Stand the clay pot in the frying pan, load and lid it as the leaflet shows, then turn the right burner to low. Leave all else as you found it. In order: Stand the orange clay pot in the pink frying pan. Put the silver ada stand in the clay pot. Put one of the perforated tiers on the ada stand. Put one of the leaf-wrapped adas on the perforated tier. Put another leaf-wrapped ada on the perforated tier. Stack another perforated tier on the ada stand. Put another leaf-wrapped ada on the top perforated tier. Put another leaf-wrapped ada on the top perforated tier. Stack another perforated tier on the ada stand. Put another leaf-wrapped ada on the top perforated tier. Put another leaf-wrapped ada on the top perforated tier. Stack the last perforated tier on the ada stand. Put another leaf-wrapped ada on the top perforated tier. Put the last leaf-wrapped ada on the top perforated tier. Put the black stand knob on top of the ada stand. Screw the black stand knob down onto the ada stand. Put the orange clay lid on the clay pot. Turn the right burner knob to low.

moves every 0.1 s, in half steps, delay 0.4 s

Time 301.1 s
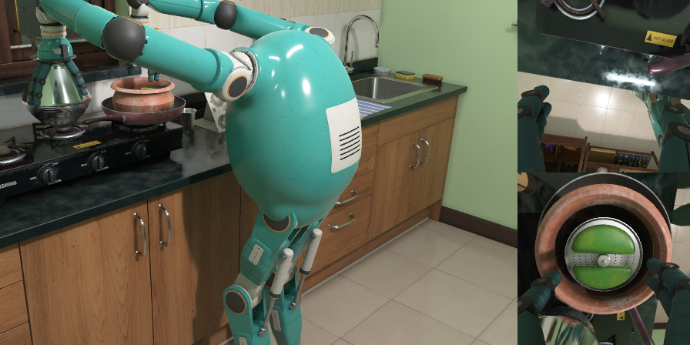C521 R407594714500600500574500432105t500438646i512560647m488560647e473550747 L375590615500600500558500582126t500575645i512426647m488426647e430545567

Rt500491500i500509500m500509500
Ri500511500m500512500
Rt500492500i500509500
Rt500495500
Rm500501500
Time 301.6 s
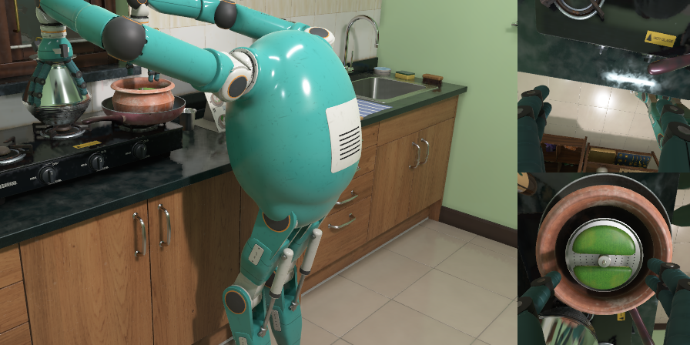C521 R407594714500600500574500432108t500437646i512562647m488561647e473550747 L375590615500600500558500582126t500575645i512426647m488426647e430545567

hold
hold
R523500524500506500500t500508500i500492500m500492500
R550500550500514500500t500512500i500488500m500488500
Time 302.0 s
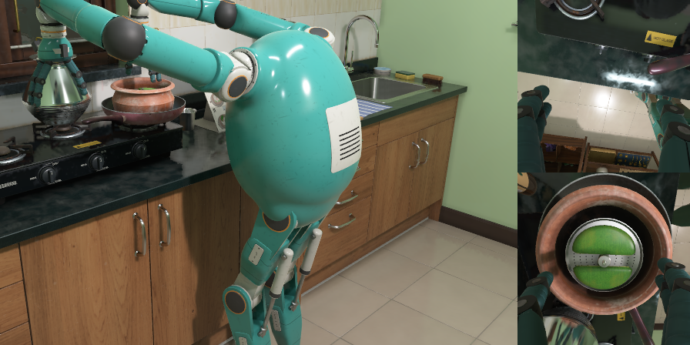C521 R407594714500600500574500432126t500426646i512574647m488574647e473550747 L375590615500600500558500582126t500575645i512426647m488426647e430545567

R572500575500520500500m500490499
R585500588500522498500t500509499i500491499m500491499e566500609
R590500594500524498500t500507499i500490499m500490499e579498605 Le498502500
R592500594500526498500t500506500i500490500m500489500e587502597
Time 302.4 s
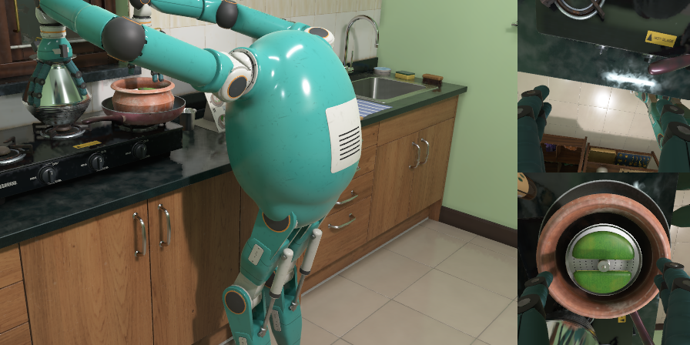C521 R411594717500600500572500430123t500429646i512570648m488569648e474550750 L375590615500600500558500582126t500575645i512426647m488426647e430545567

R592506594498526498500t500506500i500489500m500488500e595506589
R592516594498526498500t500507500i500488500m500488500e599510581
R590524594500524498500t500507500i500489500m500488500e603514570 Le500500500
R590532592500524498500t500508500i500489500m500488500e608518561
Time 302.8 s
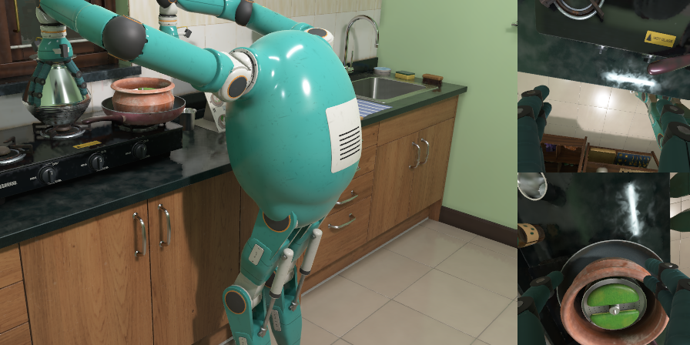C521 R429594736499600501559501419098t500441646i512556647m488556647e488550773 L375590615500600500558500582126t500575645i512426647m488426647e430545567

R589534589500524500500t500508500i500488500m500488500e614514550
R589538589498524498500t500508500i500488500m500488500e616514540
R587536591498524498500t500509500i500488500m500488500e614512529 Le502498500
R588536591500524498500t500509500i500489500m500495500e615508519
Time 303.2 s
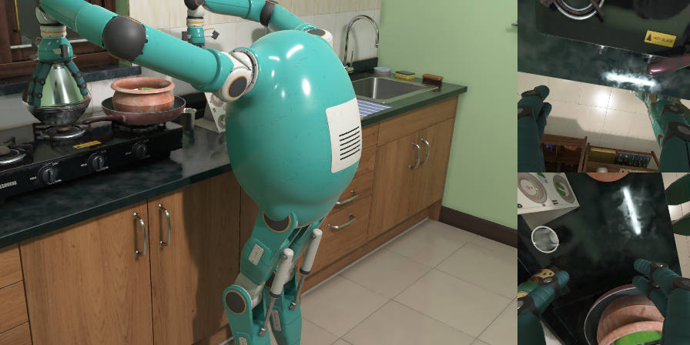C521 R449598756500600501543501410077t500449646i512544647m488542647e509552791 L375590615500600500558500582126t500575645i512426647m488426647e430545567

R589538589500524500500t500511500i500494500m500495500e615504509
R589536589500524500500t500512500i500496500m500496500 Le498504500
R589536589500524498500t500512500
R587536589500524498500t500502499i500496499m500496499
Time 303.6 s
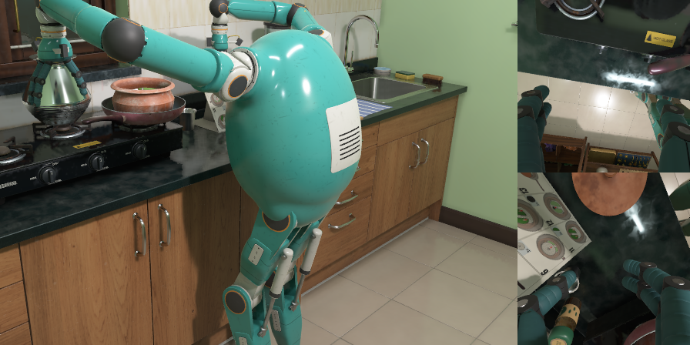C521 R468606776500600500525500403054t500458646i512530647m488529647e535555800 L375590615500600500558500582126t500575645i512426647m488426647e430546567

R587538589500524500500t500503500i500499500m500499500
R587536591502524500500t500502500
R588536591502524500500
R589538589500524500500
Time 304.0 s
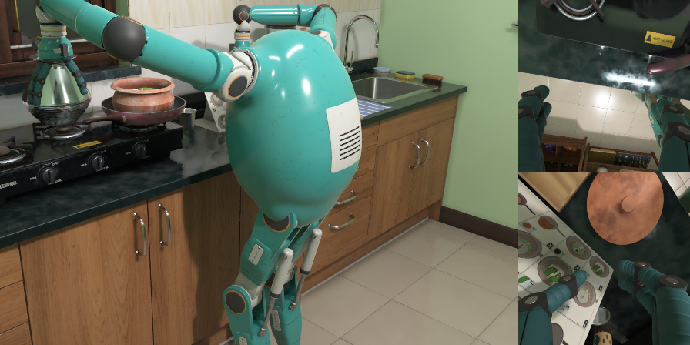C521 R488614795500600500507500400036t500472646i512525647m488525647e559555800 L375590615500600500558500582126t500575645i512426647m488426647e430546567

R589538589500524500500t500501500
R587536589500524498500
R587536589500524498500
R587538589502524500500
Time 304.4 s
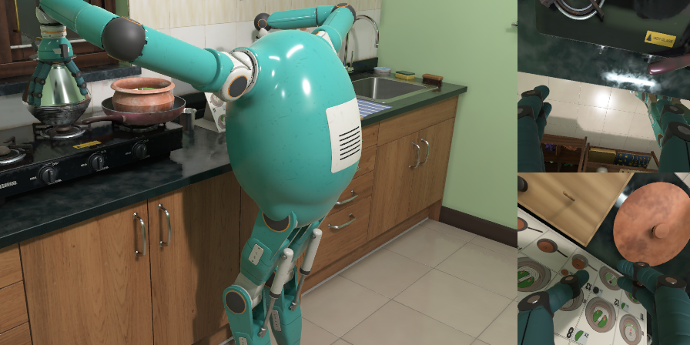C521 R507622815500600500489500401034t500474646i512524647m488524647e576553795 L375590615500600500558500582126t500575645i512426647m488426647e430546567

R588538591502524500500
R585540586502524500500
R570552571500520500500
R552564552500514498500
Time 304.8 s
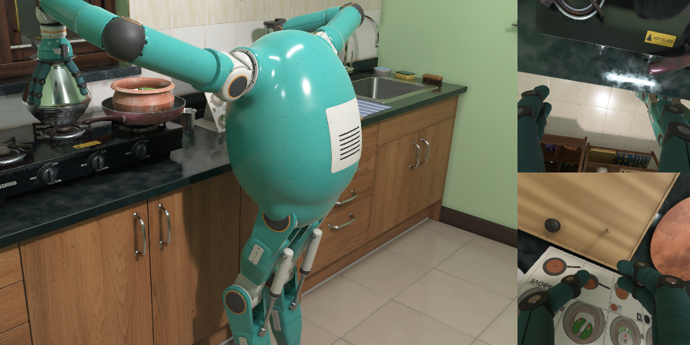C521 R526630834500600499471499404033t500474646i512524647m488524647e583552792 L375590615500600500558500582126t500575645i512426647m488426647e430546567

R528566529502508498500
R510556510e485516511
R502532502
hold
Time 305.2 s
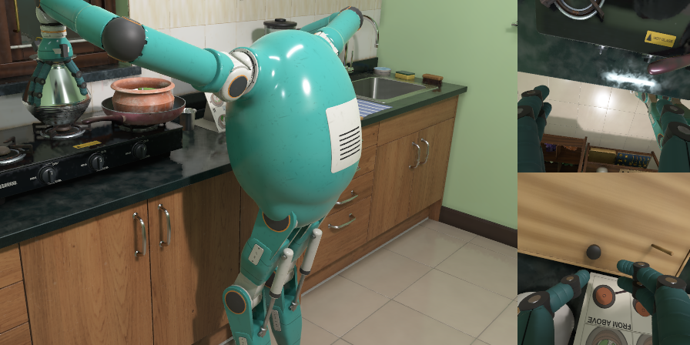C521 R543640851500600499456499410033t500474646i512524647m488524647e582556793 L375590615500600500558500582126t500575645i512426647m488426647e430546567

R500500500500500500500
hold
R500502498
R500516498
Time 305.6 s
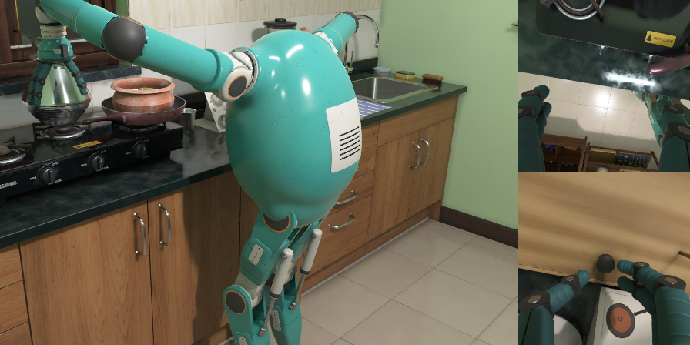C521 R545650854500600500454500411033t500474646i512524647m488524647e579560795 L375590615500600500558500582126t500575645i512426647m488426647e430546567

R500530498
R501536496
R500530498
R500516498
R500506500
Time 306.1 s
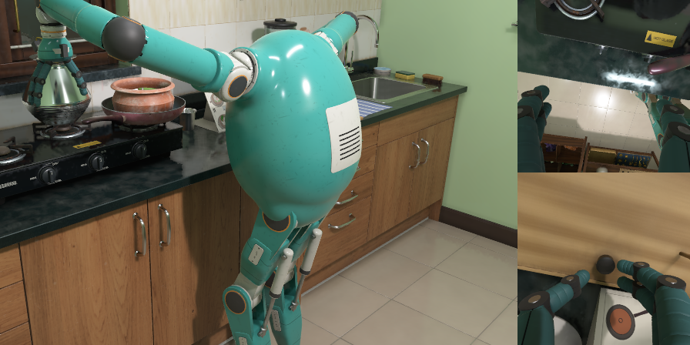C521 R546651854500600500454500411033t500474646i512524647m488524647e579561795 L375590615500600500558500582126t500575645i512426647m488426647e430546567

hold
hold
R500502500t500504500i500495500m500496500
R498502498500500502500t500505500m500495500
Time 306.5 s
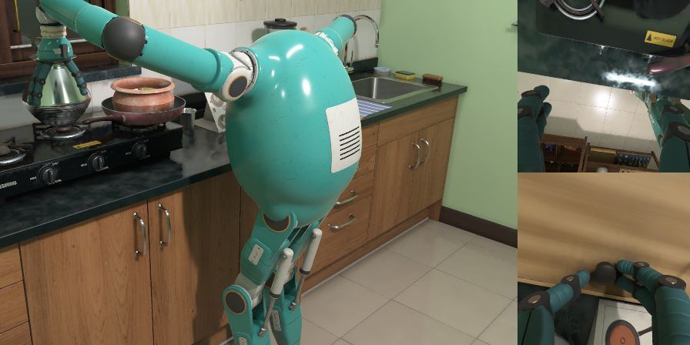C521 R546657853500600500454500411033t500474646i512524647m488524647e578563796 L375590615500600500558500582126t500575645i512426647m488426647e430546567

Rt500505500i500494500m500495500
Rt500505500i500494500m500495500
R500504500t500505500i500494500m500495500
Rt500501500i500499500m500495500
Rm500498500
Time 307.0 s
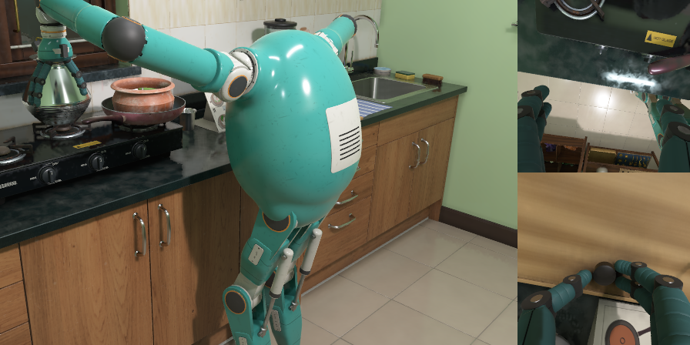C521 R545657853500600500454500411027t500477646i512521647m488521647e578563796 L375590615500600500558500582126t500575645i512426647m488426647e430546567

Rt500507498i500494498m500496499
R500502500t500514495i500489496m500492496
R500496500t500518493i500486495m500488495
R500484500
R500458500i500486495
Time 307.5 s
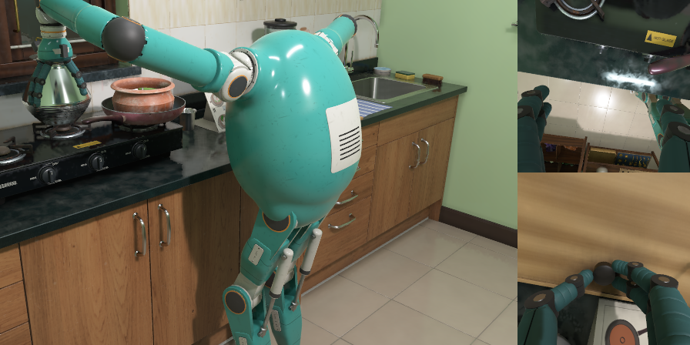C521 R546657853499600500454500411022t500479646i512518647m488517647e578563796 L375590615500600500558500582126t500575645i512426647m488426647e430546567

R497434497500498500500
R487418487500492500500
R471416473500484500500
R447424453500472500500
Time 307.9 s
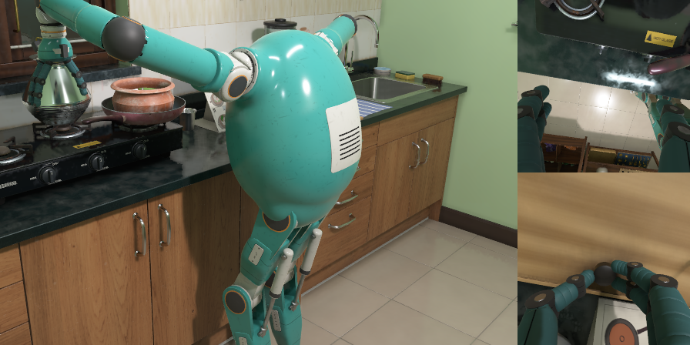C521 R546656853500600500454500411019t500481645i512517647m488516646e578562796 L375590615500600500558500582126t500575645i512426647m488426647e430546567

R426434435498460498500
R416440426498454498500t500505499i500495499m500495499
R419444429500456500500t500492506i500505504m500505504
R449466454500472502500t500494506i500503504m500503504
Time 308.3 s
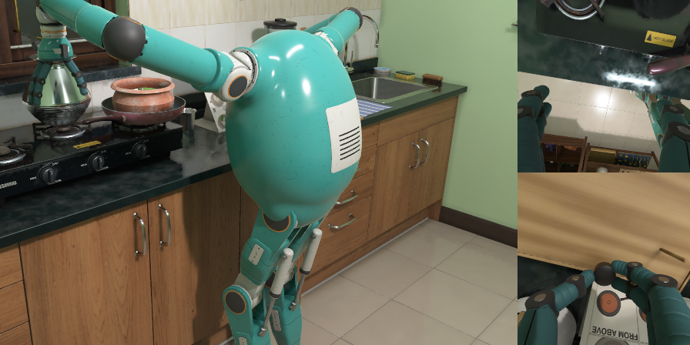C521 R542640850499600500460500408014t500483644i512514646m488514646e583555793 L375590615500600500558500582126t500575645i512426647m488426647e430546567

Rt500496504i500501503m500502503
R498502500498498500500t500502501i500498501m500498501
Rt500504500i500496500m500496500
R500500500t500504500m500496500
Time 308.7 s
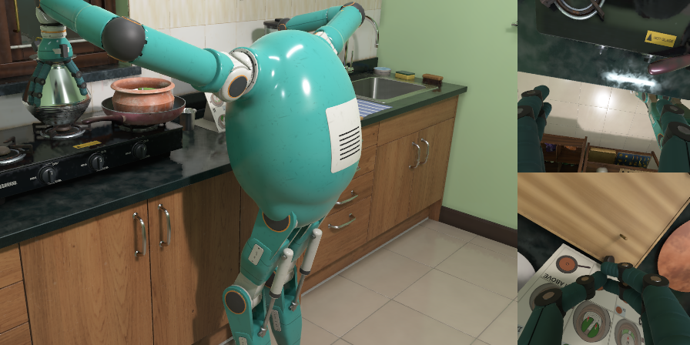C521 R526626835500600501490501400000t500494641i512505644m488506643e583552791 L375590615500600500558500582126t500575645i512426647m488426647e430546567

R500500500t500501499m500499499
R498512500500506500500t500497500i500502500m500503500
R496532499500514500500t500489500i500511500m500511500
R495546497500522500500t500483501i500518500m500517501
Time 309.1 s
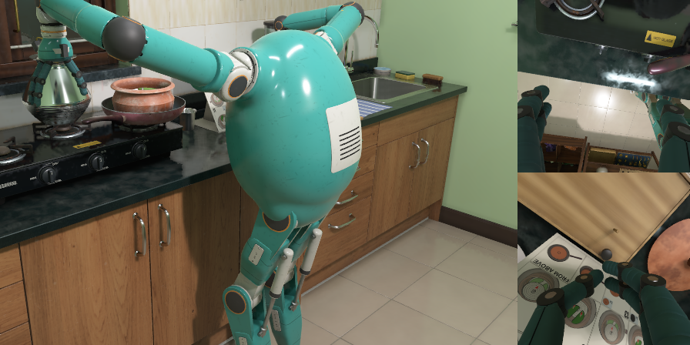C521 R523625833500600500495500400000t500492645i512506647m488507646e583552791 L375590615500600500558500582126t500575645i512426647m488426647e430546567

R495550497500524500500t500484500i500518500m500516500
R495552497500526500500t500490500m500511500
R493552496500526500500
R493552496500526500500
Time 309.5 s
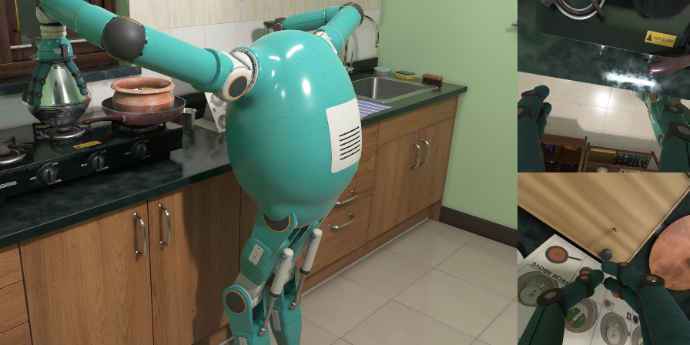C521 R523628833500600500490500400001t500490645i512507646m488509646e582553792 L375590615500600500558500582126t500575645i512426647m488426647e430546567

R494552499500526500500
R494546499500522500500
R495536497502516500500
R498522498502510500500
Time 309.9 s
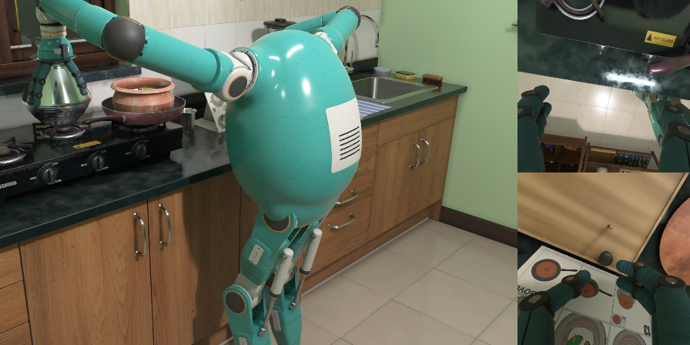C521 R521639832500600500472500404032t500475645i512524646m488524646e580556794 L375590615500600500558500582126t500575645i512426647m488426647e430546567

hold
hold
R500514500
R500530500
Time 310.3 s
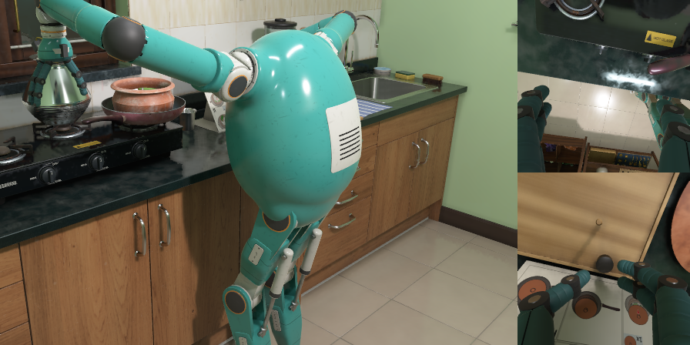C521 R520649832500600500456500410033t500475645i512525646m488525646e578560796 L375590615500600500558500582126t500575645i512426647m488426647e430546567

R500536500498500500500
R500532500
R500518500
hold
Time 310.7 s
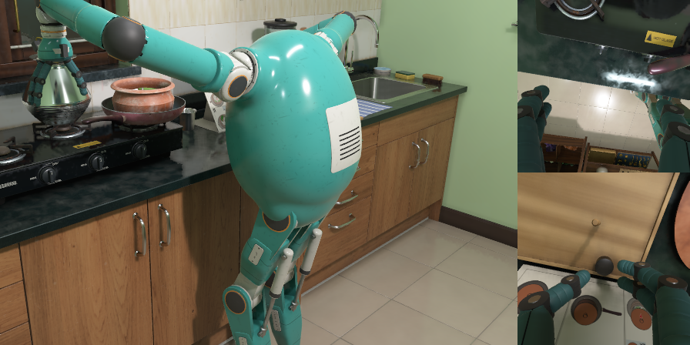C521 R520651832500600500455500411033t500475645i512525646m488525646e577561796 L375590615500600500558500582126t500575645i512426647m488426647e430546567

hold
R500502500t500504500i500496500m500496500
R500502500502500502500i500495500
Rt500504500m500496500
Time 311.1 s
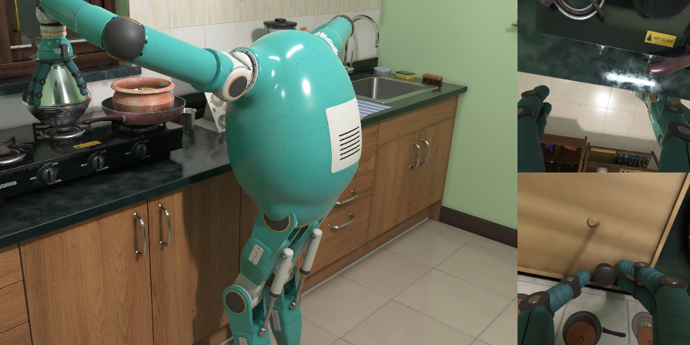C521 R520657832500600499455500411033t500475645i512525646m488525646e576564797 L375590615500600500558500582126t500575645i512426647m488426647e430546567

Rt500504500i500495500m500496500
Rt500504500i500495500m500496500
Rt500504500m500496500
Rt500499500i500495500m500500501
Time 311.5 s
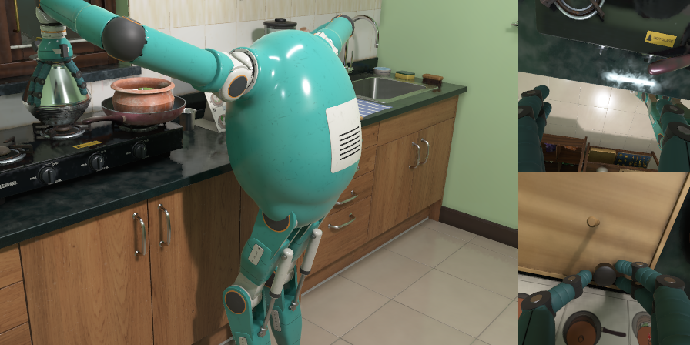C521 R520657832499600500455500411027t500477645i512521646m488522646e576563797 L375590615500600500558500582126t500575645i512426647m488426647e430546567

Rt500505498i500496499m500496499
Rt500512496i500492497m500492497
R500494500t500518493i500489495m500488495
R500482502t500516494
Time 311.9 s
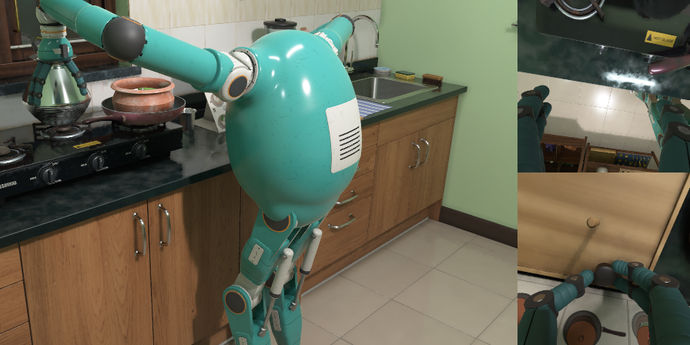C521 R520657832499600500455500411022t500479646i512518647m488519647e576563797 L375590615500600500558500582126t500575645i512426647m488426647e430546567

R500458502t500516494i500488496m500488496
R498434498
R488418489500492500500i500489496
R476412478500482500500
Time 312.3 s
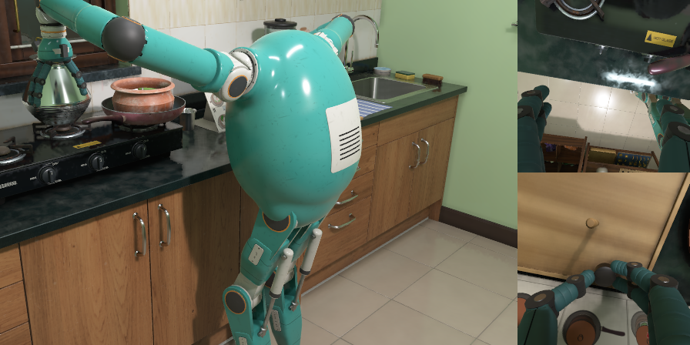C521 R520656832499600500455500411019t500481645i512516646m488517646e576563797 L375590615500600500558500582126t500575645i512426647m488426647e430546567

R456412460500462498500
R437416443498446498500
R429420433498438500500
R425422430498436500500e464492513
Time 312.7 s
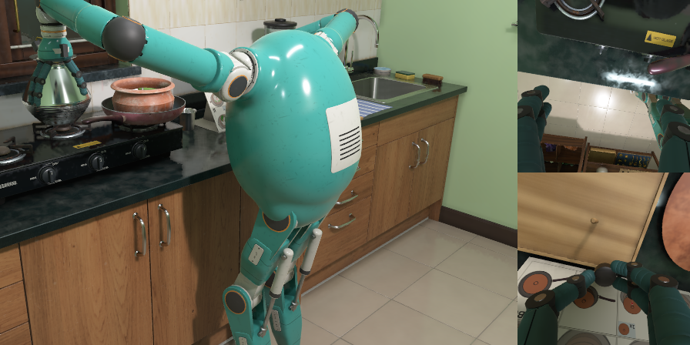C521 R518642830499600500458500409019t500481645i512516646m488518646e579558795 L375590615500600500558500582126t500575645i512426647m488426647e430546567

R427422433500436500500
R425422432500436500500
R427424431498438500500
R427424431498438500500
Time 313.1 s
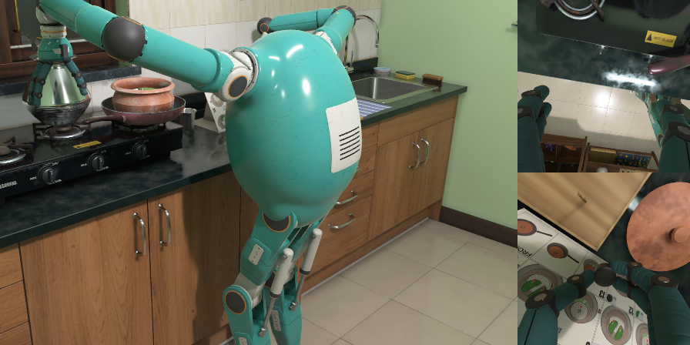C521 R505623818500600500497500400019t500481645i512516646m488518646e577555795 L375590615500600499558500582126t500575645i512426647m488426647e430546567

R430426435500440500500
R435432441500446500500
R449446452500458500500
R465462466500470500500
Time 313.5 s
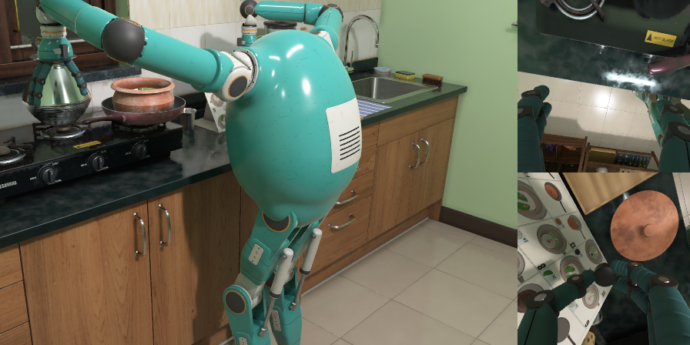C521 R489606803500600500544500410019t500481645i512516646m488518646e565555799 L375590615500600500558500582126t500575645i512426647m488426647e429546567

R481480484498484500500
hold
R500502500500500500500
hold
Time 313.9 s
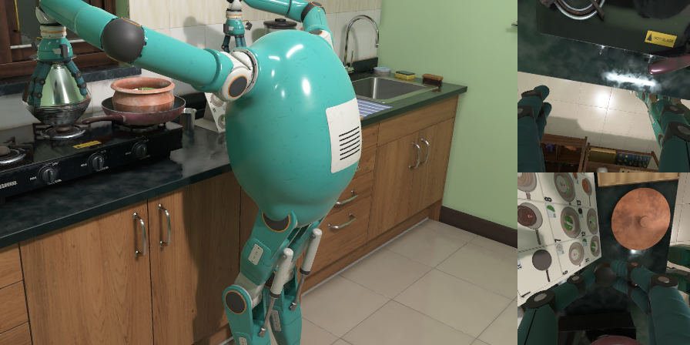C521 R477593791500600501573500432019t500481645i512516646m488518646e549554801 L375590615500600500558500582126t500575645i512426647m488426647e429546567

hold
hold
B497503502
B492509507
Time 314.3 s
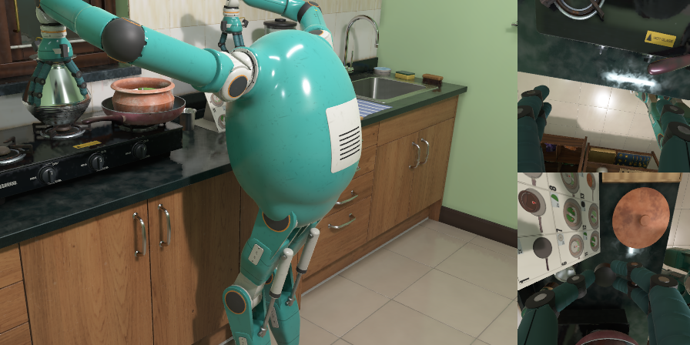C521 R475592790500600500576500435019t500481645i512516646m488518646e546553801 L375590615500600500558500582126t500575645i512426647m488426647e429546567

B486515512
B481520516
B476525519
B472529523
B469532525
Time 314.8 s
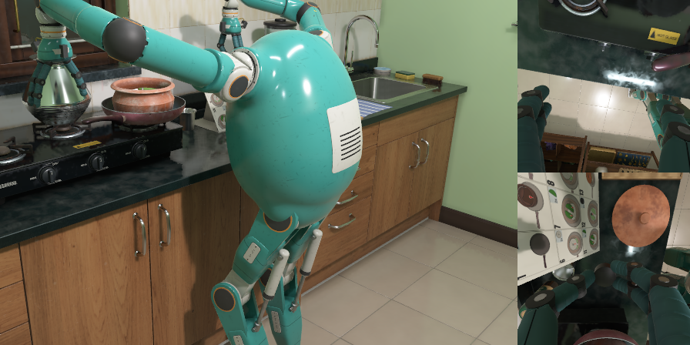C521 R474592787500600500577500436019t500481645i512516646m488518646e545553799 L376590611500600499557501582126t500575645i512426647m488426647e431546564

B467534527
B466535527
B467534527
B468533526
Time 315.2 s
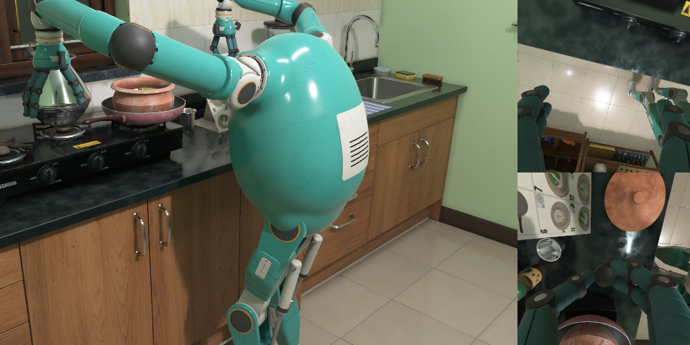C521 R469592768500600500581500441019t500481645i512516646m488518646e540553786 L382590586500600500552500586126t500575645i512426647m488426647e439546545

B470530525
B474527522
R502500502 B478523518
B483518514
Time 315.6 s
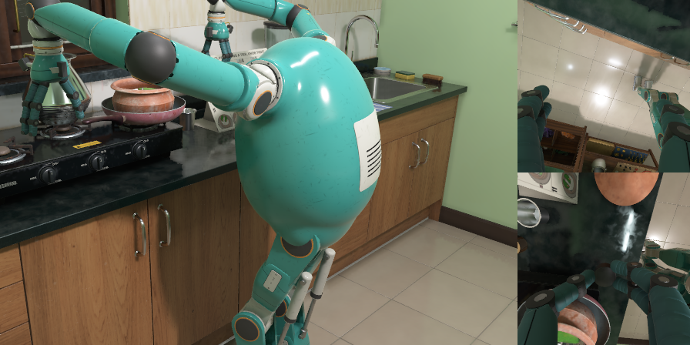C521 R465592742500600500585500448019t500481645i512516646m488518646e534553766 L393590554500600500544500590126t500575645i512426647m488426647e453546518

B489512510
B494506505
hold
hold
